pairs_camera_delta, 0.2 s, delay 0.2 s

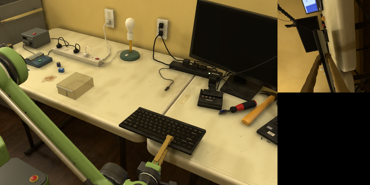R 109 181 949, 43 -50 75, -1 83 56, 11. Camera 751, 0 -83 -56

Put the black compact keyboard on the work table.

position x=+81 y=+37 z=-47 rotation rx=+0.5 ry=-0.7 rz=-0.3 grip=-11
